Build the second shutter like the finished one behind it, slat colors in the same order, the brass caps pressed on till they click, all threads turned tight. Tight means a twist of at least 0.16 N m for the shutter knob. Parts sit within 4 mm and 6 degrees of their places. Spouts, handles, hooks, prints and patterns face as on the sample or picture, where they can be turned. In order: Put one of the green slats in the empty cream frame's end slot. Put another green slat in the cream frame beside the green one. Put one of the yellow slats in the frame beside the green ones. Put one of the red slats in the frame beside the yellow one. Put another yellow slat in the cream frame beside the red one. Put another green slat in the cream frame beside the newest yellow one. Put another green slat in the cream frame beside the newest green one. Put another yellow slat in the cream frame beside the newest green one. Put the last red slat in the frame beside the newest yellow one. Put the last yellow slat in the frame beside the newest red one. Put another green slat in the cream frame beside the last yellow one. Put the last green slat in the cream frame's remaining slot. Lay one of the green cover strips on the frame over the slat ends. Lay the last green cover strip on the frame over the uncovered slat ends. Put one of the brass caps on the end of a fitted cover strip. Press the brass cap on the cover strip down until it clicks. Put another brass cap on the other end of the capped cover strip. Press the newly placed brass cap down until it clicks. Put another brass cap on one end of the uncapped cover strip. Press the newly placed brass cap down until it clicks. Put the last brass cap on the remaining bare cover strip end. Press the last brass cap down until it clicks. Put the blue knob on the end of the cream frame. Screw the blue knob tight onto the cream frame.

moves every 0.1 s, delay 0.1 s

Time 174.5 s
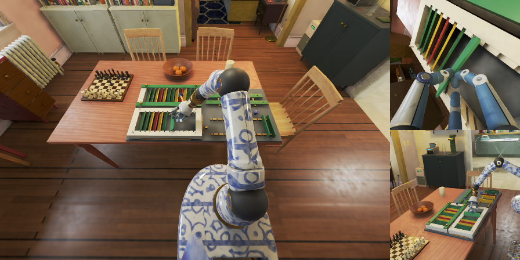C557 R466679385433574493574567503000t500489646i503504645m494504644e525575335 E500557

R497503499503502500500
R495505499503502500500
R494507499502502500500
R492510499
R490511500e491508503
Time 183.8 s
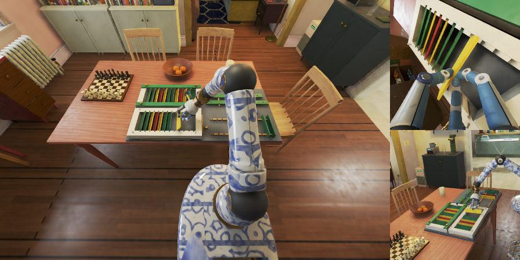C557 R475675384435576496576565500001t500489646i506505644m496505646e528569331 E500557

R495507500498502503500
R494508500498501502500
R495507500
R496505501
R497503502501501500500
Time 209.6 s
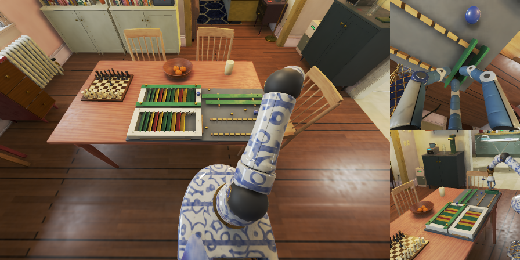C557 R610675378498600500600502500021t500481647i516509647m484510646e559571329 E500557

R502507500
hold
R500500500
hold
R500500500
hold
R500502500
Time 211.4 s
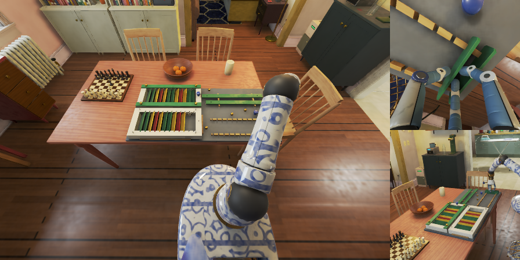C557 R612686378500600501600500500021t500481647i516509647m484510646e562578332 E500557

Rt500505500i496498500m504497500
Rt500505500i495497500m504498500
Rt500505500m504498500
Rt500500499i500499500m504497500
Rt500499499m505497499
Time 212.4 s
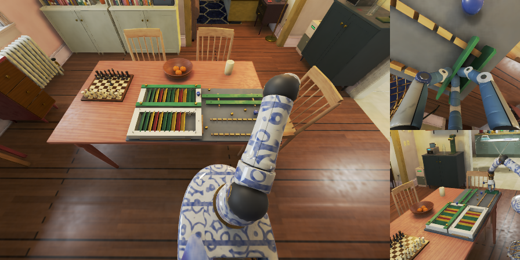C557 R612686378500600501600500500008t500485647i512507646m493505648e562578332 E500557

Rt500524485i472484477m527483474
Rt500526483i472483475m528482472
R500496500
R500490500
R499479500
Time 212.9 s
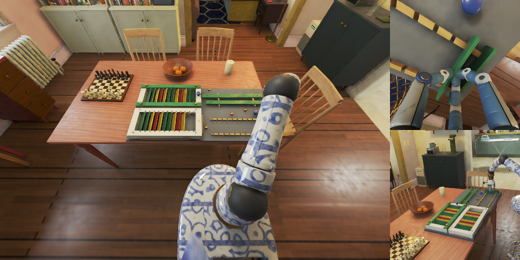C557 R612685378500600501600500499001t500488645i507505644m497504645e562577332 E500557

R499467500
R490463500499500502500
R476467501499500504500
R462478503499500507500
R452491504499499509500
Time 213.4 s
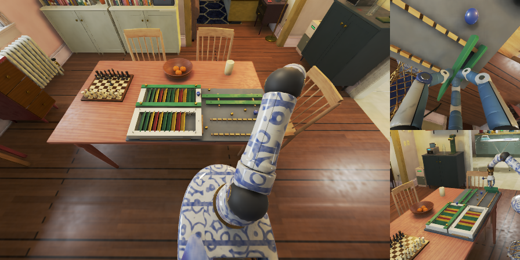C557 R607670378497600500600503500001t500489645i507504644m497505645e558568327 E500557

R448499504499500511500
R446501503499500511500
R447500503499500511500
R447500504499499511500
R447501504500500511500
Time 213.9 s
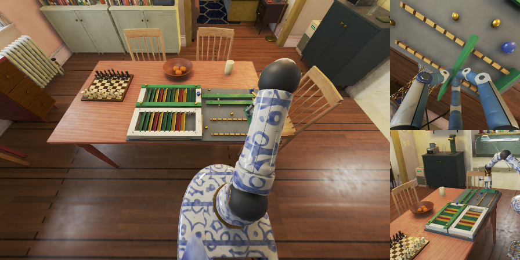C557 R579668380479598499598521500001t500489645i507504644m497505645e551563325 E500557

R447501503500500511500
R446501503499500511500
R446501503499500511500
R447501503499500510500
R447500503500499510500
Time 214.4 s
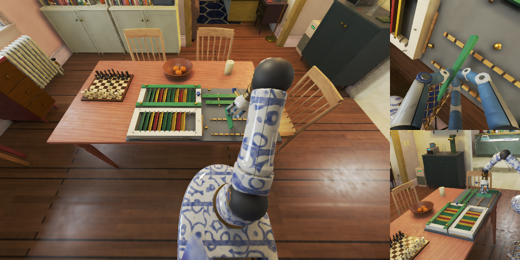C557 R549668382460592497592540500001t500489645i507504644m497505645e546561325 E500557

R447501504500500511500
R447501503499500511500
R448501503499500511500
R448502503500500510500
R452507503500500509500
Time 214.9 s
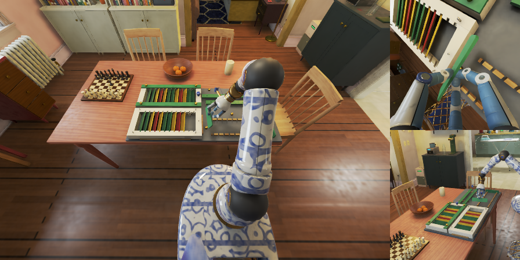C557 R519668383444582496583556500001t500489645i507504644m497505645e541563327 E500557

R458513501500500507500e489511509
R469515500500500504500
R481514500
R491509500
R497504500
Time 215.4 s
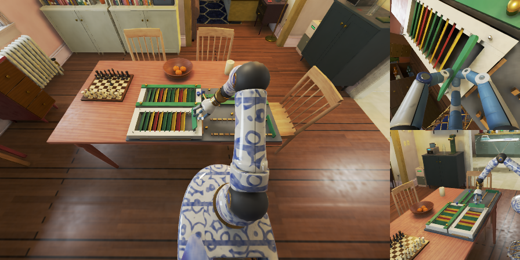C557 R499674384436576495577564500001t500489645i507504644m497505645e536568331 E500557

hold
hold
hold
R499504499499502502500
R496508499498504503500
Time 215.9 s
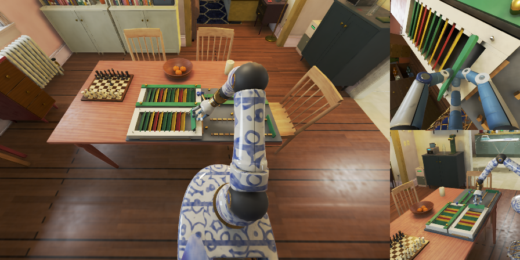C557 R498676384435576495576565500001t500489645i507504644m497505645e535568331 E500557

R495509499
R495507500
R496505501500501500500
R497504502
R497503501502501500500
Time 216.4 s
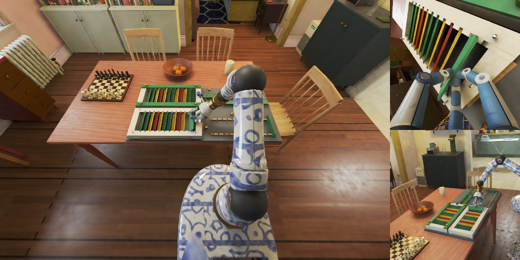C557 R495680384433575497575566495001t500489645i507504644m497505645e536571333 E500557

R497504500503502500500
R496505499502502500500
R494507499502502499500
R492508499501501496500
R492508499500500492500
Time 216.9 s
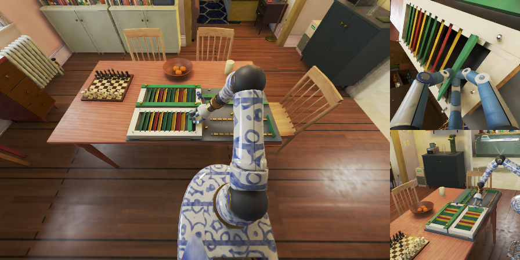C557 R493683384434575501575566496001t500489645i507504644m497504645e536571333 E500557

R492507500500500489500
R493506500500500487500
R494505500499500487500
R495505500500500490500
R497503500500500494500
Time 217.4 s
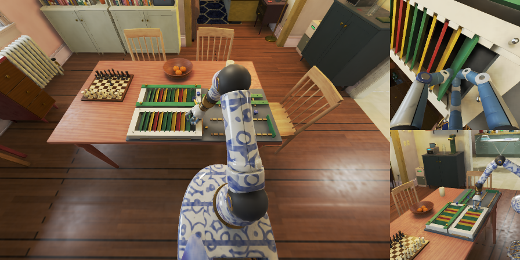C557 R489686384450587500587550495001t500489645i507505644m497505645e524570331 E500557

hold
hold
Rt500519489i478487483m522485481
R502500500t500507497i492495496m508494495
Rt500499500i501500500m499500500
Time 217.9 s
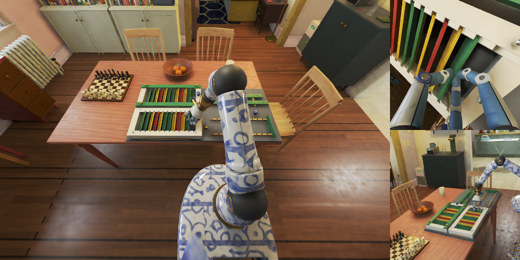C557 R488687384453588501588547495001t500489645i507505644m497505646e521570331 E500557

Rt500499500
R501500500t500499499i501500499m499500499
R502499500t500499499i501501499m499501499
R505495500t500495500i504502500m495503500
R509489500t500494500i505502501m491503500
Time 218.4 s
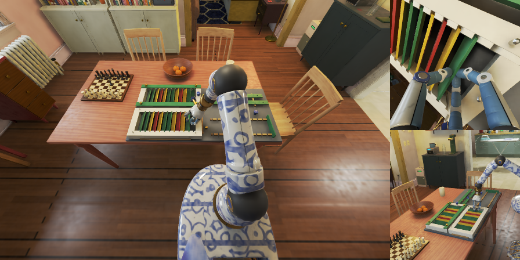C557 R489686384453588501588547495008t500485645i509507644m494507646e521569330 E500557

R517480500t500494501i506502502m491503501
R525473500t500498501
R535475499500499498500t500501501i503501501
R543481500500499497500m498500500
R548489500499500496500
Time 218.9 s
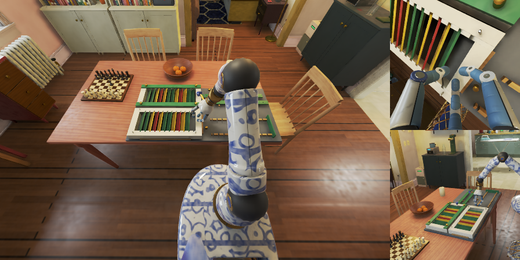C557 R503675384455589501589545496021t500480647i516509646m485510646e526563326 E500557

R551495500499500494500
R551499500500499494500
R551499500500499494500
R552499500500499493500
R551499500500499493500
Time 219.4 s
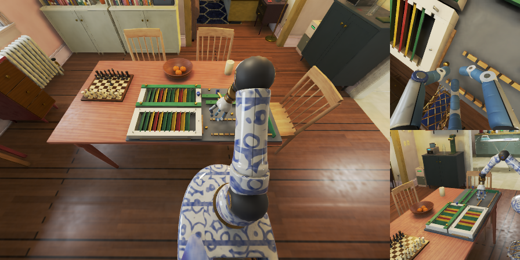C557 R531673384464593500593536497022t500481647i516509646m484510646e534561325 E500557

R552500500500500494500
R552500500500500494500
R551499500500499493500
R551499500500499493500
R551499500500500494500
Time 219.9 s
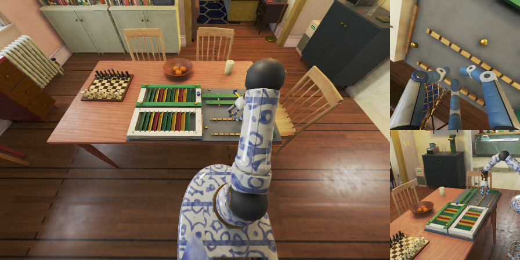C557 R560673384475597500597525498022t500481647i516509646m484510646e542563327 E500557

R553499500500500494500
R552499500500499493500
R552499501500499493500
R551500501501500493500
R551500500501500493500
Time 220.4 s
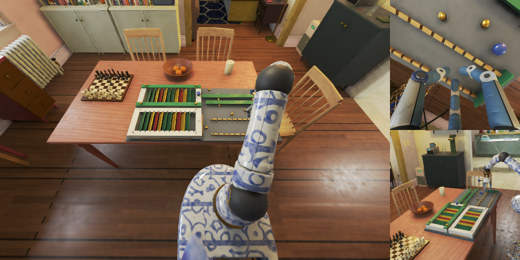C557 R589672384487599500599513499022t500481647i516509646m484510646e552568329 E500557

R551499500500499494500
R551500500500499494500
R546505500501500494500
R538509499501500495500
R524511500500500496500
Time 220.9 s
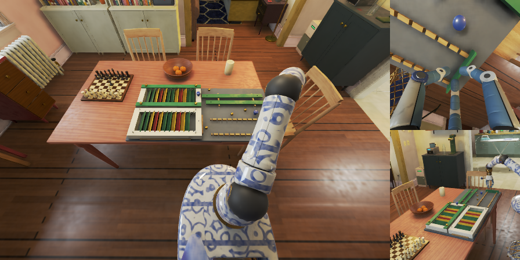C557 R615674384497600500600503499022t500481647i516509646m484510646e563577331 E500557

R511512500
R503507500
hold
R500500500
hold
R500501501
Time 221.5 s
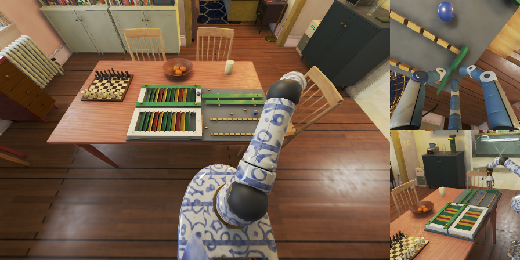C557 R620678384500600500600500499022t500481647i516509646m484510646e567582332 E500557

R500505501
R500509501
R501513501500499499500e498508504
R501514501e498509505
R500513501
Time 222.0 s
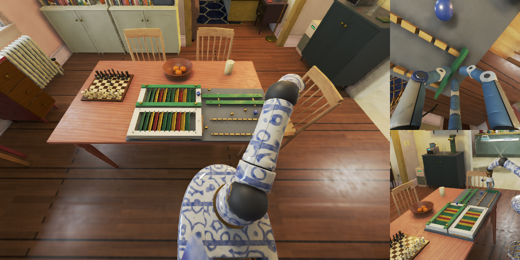C557 R620682385501600500600499500022t500481647i516509646m484510646e567584333 E500557

R500510500
R500505500
hold
hold
Rt500503500i498499500m502499500
R500500500t500505500i496498500m504498500
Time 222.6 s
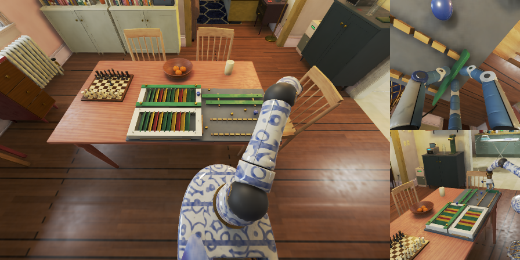C557 R620686385501600500600499500022t500481647i516509646m484510646e567587334 E500557

Rt500505500
Rt500505500i496498500m504498500
Rt500505500i496498500m504497500
Rt500505500i496497500m504497500
Rt500500499i500499500m504497500
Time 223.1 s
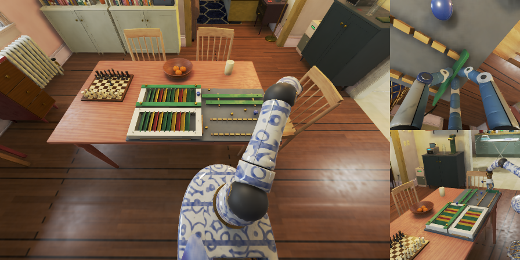C557 R620686385501600500600499500010t500488647i511507647m488507647e567587334 E500557

Rt500499499i501500499m505497499
Rm505496499
hold
Rt500511494i487492493m511492492
Rt500521488i475486483m522486482
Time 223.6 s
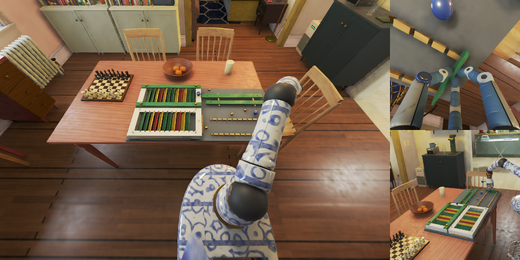C557 R620686385501600500600499500008t500486647i511507646m493505647e567587334 E500557

R500499500t500528482i470482475m528482473
R500493500m527482475
R500485500t500525484m528482474
R499473500
R496463500500501501500
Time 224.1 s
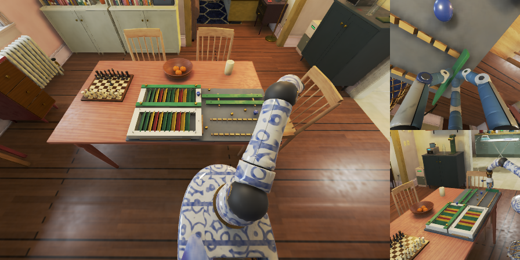C557 R620681385501600500600499500001t500489646i505505644m495505645e567585334 E500557

R483464500500501504500
R468473502500500506500
R455485503499499508500
R449495503499499510500
R446500504499500511500
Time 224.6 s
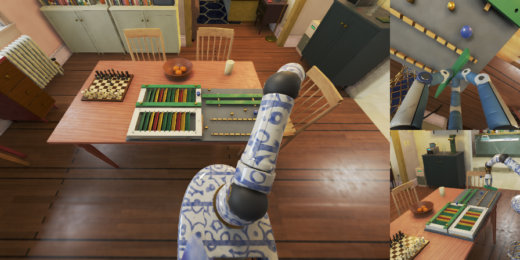C557 R605668386491600500600509500000t500489646i505505644m496504645e561574330 E500557

R446501503499500511500
R446501504499500511500
R446501503499500511500
R446501503499500511500
R446501503499499511500
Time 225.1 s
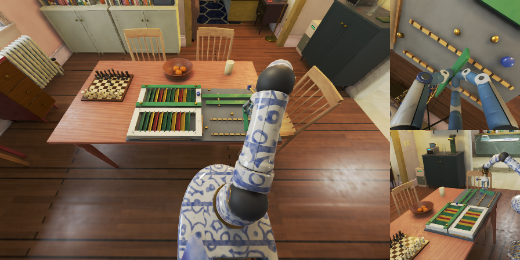C557 R574668387472596499596528500000t500489646i505505644m496504645e553569329 E500557

R446501503499499511500
R446501504499500511500
R446501503499500511500
R447501503500500511500
R446501503500500511500e487501503
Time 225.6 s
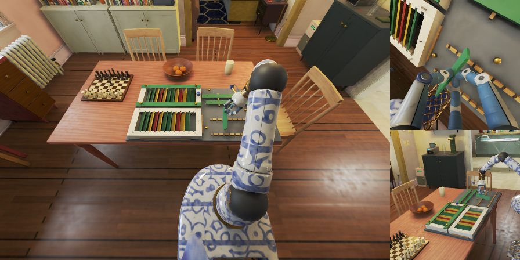C557 R544669389453588497588547500000t500489646i505505644m496504645e547567329 E500557

R447501503499500510500
R447502503499500510500
R449503503500500510500
R454509502500500508500
R462515501500500505500
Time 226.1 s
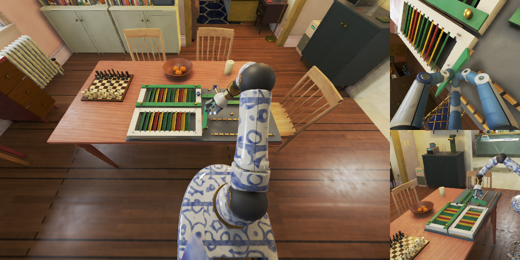C557 R515670391438579496579562500000t500489646i505505644m496504645e540569331 E500557

R475515500500500503500
R486512499
R495507499
hold
hold
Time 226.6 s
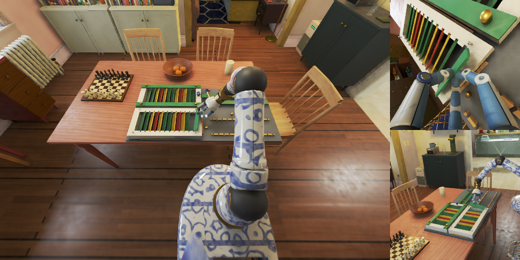C557 R505676391435576495576565500000t500489646i505505644m496504645e538573334 E500557

R500499500
R499500500
R498502501498498501500
R497505502495496502500
R497506502495496501500
R496505501496496500500
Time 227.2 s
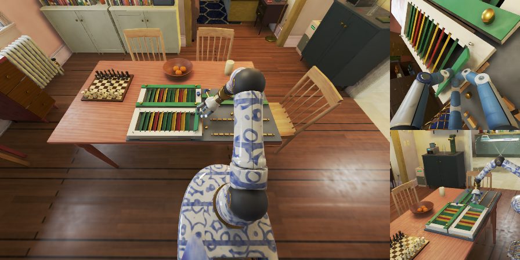C557 R504677391435575491575566500000t500489646i505505644m496504645e537576336 E500557

R496504500497497500500
R497504500497498500500
R497503500497498500500
R497504500498498500500
R496504502498499500500
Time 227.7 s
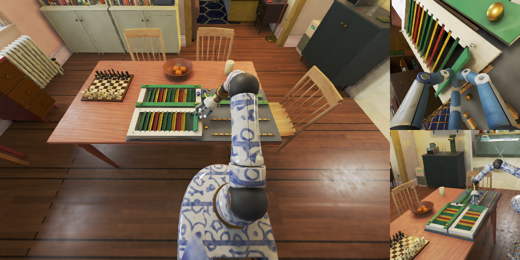C557 R503680391435574482575566500000t500489646i505505644m496504645e536582339 E500557

R496504501498499500500
R498503501
hold
hold
Rt500520489i480487484m522486482
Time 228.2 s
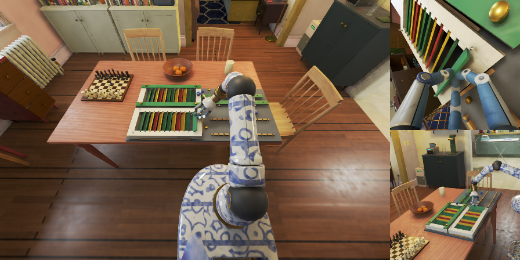C557 R501681391436574479576566500000t500489646i505505644m496504645e535585340 E500557

R500499500t500507497i493495496m508495495
R501498500t500499500i501500500m499500500
Ri501501500m499501500
Rt500499499i501501499m499501499
R501499500t500499499i501501499m499501499
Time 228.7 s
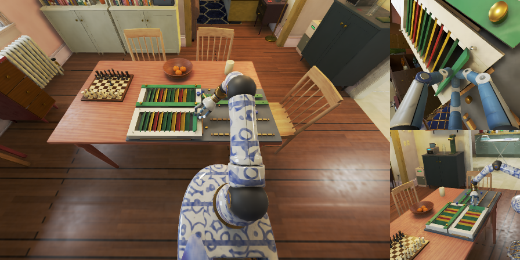C557 R501681391436574480576566500005t500486647i507506644m493506646e535585340 E500557

R504495500t500495499i505502500m494503500
R507489500t500494500i506502502m492503501
R511480500t500496501i507502502m492503501
R514471500t500499501i505502502
R511466499
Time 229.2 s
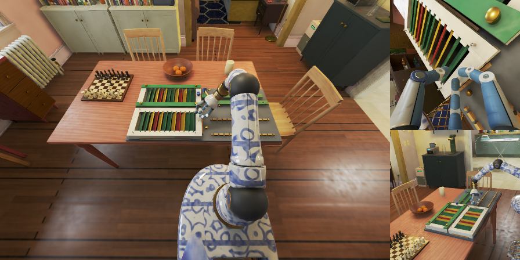C557 R505674391436574480576565500019t500480646i514508645m485509646e537582339 E500557

R506466499i502501501
R502474500
R501484501
R500492500
hold
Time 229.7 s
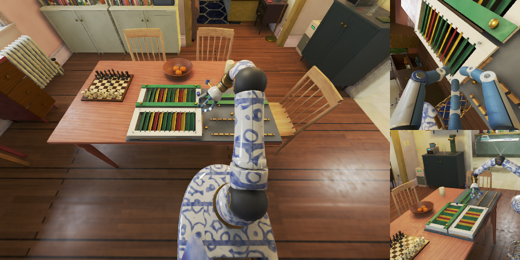C557 R508661391436574480576565500022t500481647i516510647m484510646e538574335 E500557

hold
hold
B502501500
B507503500
B514506500
B522509500
